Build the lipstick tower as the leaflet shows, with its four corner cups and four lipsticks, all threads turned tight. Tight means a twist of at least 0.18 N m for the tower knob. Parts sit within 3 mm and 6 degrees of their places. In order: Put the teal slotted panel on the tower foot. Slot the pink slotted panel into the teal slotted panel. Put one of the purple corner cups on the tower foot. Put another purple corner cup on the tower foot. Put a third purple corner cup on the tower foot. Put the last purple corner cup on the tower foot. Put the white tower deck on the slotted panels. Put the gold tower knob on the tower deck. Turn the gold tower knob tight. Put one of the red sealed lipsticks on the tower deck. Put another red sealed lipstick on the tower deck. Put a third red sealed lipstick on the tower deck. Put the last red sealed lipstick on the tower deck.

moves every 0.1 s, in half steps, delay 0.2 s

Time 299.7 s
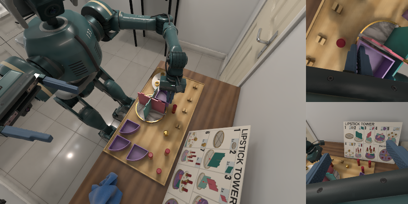C560 R456565284595530487489490401110e357595254 L521645335493595471401497515004e517602426

L494534500
L497516500
hold
hold
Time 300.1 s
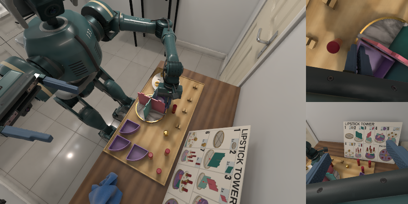C560 R456565284595530487489490401110e357595254 L519656335493595471401497514004e516608426

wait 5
L497500500499500498500
L494502500499502498500
L494506500500504497500
L496508498
